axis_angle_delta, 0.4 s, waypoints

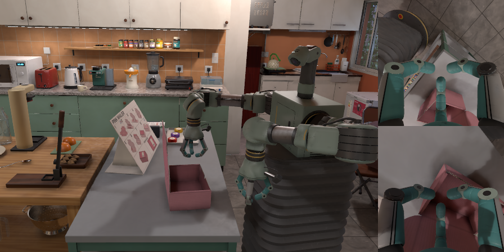R 460 -126 125, 0 0 -100, 2 100 0, 24, tips 0 -20 132, 17 10 133, -18 10 133. L 349 304 150, 0 -1 -100, 53 85 -1, 23, tips 0 20 133, 17 -10 133, -17 -10 133. Base. Camera 719 1150 693, -18 -93 -31, -98 18 2

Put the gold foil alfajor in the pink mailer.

right position: -0.1 0.0 0.0; rotation: 0.89 0.22 0.41 0.1; gripper: 3.5; thumb: 0.0 -1.1 0.8; index: 1.0 0.6 0.8; middle: -1.0 0.6 0.8
left position: 0.0 -0.1 0.0; gripper: 2.4; thumb: 0.0 0.1 0.0; index: 0.1 0.0 0.0; middle: 0.0 0.0 0.0
base: 0.0 0.0 0.0
